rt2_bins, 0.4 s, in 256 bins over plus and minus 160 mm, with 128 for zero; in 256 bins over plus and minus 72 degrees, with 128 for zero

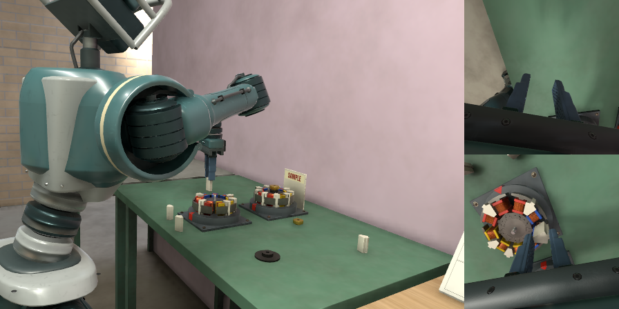R 460 128 947, 2 0 -100, 35 94 0, 24. L 417 367 951, 0 0 -100, 84 -54 0, 35. Base. Camera -286 -784 1206, 67 73 -16, 74 -67 5

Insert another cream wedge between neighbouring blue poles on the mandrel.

0 128 129 125 128 129 128 255 128 128 128 128 128 128 173 128 128 128
